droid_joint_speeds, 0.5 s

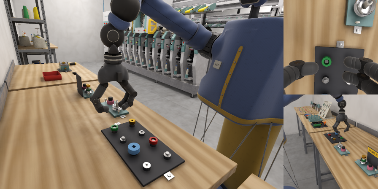R joints 118 8 -112 97 -69 26 -21, 722 115 95, -1 -1 -100, -94 -34 1, 46, tips 0 -35 159, 15 33 161, -15 34 161. Torso joints 569. Camera 769 658 365, -25 -90 -36, -97 25 5

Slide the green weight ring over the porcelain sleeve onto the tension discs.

[-0.06, -0.07, 0.00, -0.07, 0.01, -0.03, 0.02, 0.70, 0.000, 0.000, 0.000, 0.000, 0.000, 0.000, 0.000, 0.000, 0.000, 0.000]
